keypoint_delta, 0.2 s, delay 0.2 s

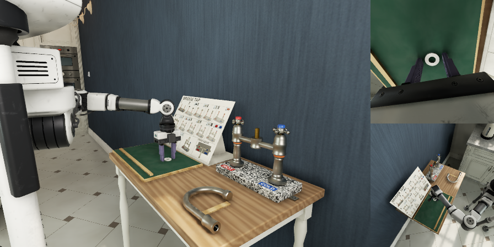R -82 347 938, -1 100 -1, 83 1 56, 45. Base. Camera 372, 0 20 98, 100 1 0

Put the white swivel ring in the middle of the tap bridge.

R501496498538501526463499475 B500500500
